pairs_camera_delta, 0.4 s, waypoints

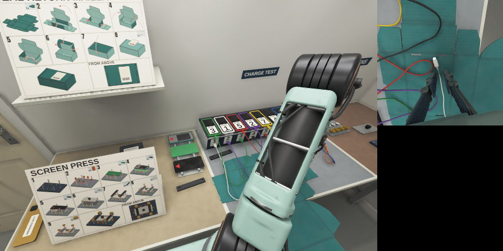R 446 254 730, 0 76 65, 52 56 -65, 21. Base. Camera 699, 0 -76 -65

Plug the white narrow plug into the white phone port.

position x=+0 y=+6 z=+5 | base forward=+0 left=+0 turn_left=+0.0
